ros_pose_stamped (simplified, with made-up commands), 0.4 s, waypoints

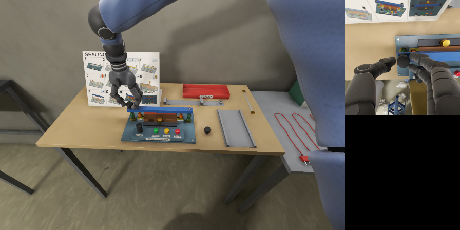R 706 162 123, -1 0 -100, -20 -98 0, 33, tips 0 -28 177, 15 27 178, -15 27 178. Base. Head -4 43. Camera 139 -8 574, 72 -5 -69, -7 -100 0
pose: {position: {x: 0.7062, y: 0.1624, z: 0.1227}, orientation: {x: -0.995, y: 0.102, z: 0.004, w: 0.001}}
gripper: {position: 0.0327}
thumb: {thumb_x: 0.0000, thumb_y: -0.0279, thumb_z: 0.1768}
index: {index_x: 0.0152, index_y: 0.0275, index_z: 0.1785}
middle: {middle_x: -0.0152, middle_y: 0.0271, middle_z: 0.1776}
base: {forward: 0.0000, left: 0.0000, turn_left: 0.000}
head: {pan: -0.070, tilt: 0.758}

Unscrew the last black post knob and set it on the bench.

pose: {position: {x: 0.7086, y: 0.1612, z: 0.1223}, orientation: {x: -0.868, y: 0.497, z: 0.001, w: 0.001}}
gripper: {position: 0.0328}
thumb: {thumb_x: 0.0000, thumb_y: -0.0281, thumb_z: 0.1768}
index: {index_x: 0.0152, index_y: 0.0274, index_z: 0.1784}
middle: {middle_x: -0.0152, middle_y: 0.0272, middle_z: 0.1775}
base: {forward: 0.0001, left: 0.0000, turn_left: 0.000}
